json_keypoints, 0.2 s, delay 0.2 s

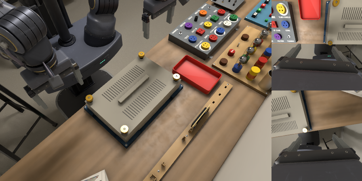R 400 -199 174, 0 0 -100, 0 -100 0, 110. L 394 208 170, 0 0 -100, 0 -100 0, 110. Base. Camera 777 -235 639, -42 35 -84, 68 73 -3
{"right": {"points": [399.8, -198.8, 294.3, 399.5, -133.8, 174.3, 399.5, -263.8, 174.2]}, "left": {"points": [394.6, 208.0, 289.5, 394.2, 143.1, 169.5, 394.2, 273.1, 169.5]}, "base": [0.0, 0.0, 0.000]}

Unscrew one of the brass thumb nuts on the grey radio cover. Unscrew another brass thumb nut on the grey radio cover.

{"right": {"points": [399.4, -198.9, 294.2, 399.3, -133.9, 174.2, 399.3, -263.9, 174.2]}, "left": {"points": [394.3, 207.8, 289.5, 394.1, 142.8, 169.5, 394.1, 272.8, 169.5]}, "base": [75.6, -22.0, 0.075]}
